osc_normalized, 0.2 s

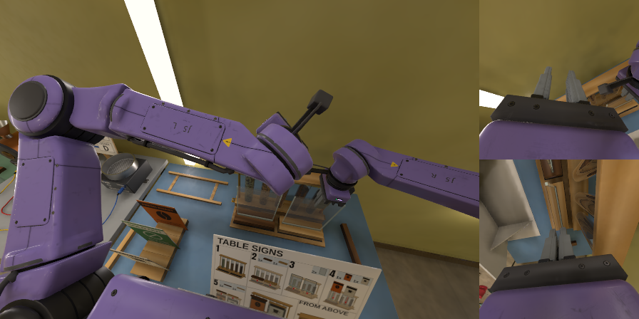R 425 -188 999, 0 3 -100, 100 0 0, 7. L 464 -31 1237, 90 -15 -40, -37 -74 -56, 30. Base. Camera 125 17 1476, 67 14 -73, 20 -98 0

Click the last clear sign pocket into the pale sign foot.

[0.005, 0.002, 0.095, 0.000, 0.000, 0.000, 1.00, 0.000, 0.000, 0.000, 0.000, 0.000, 0.000, 0.35, 0.000, 0.000, 0.000]
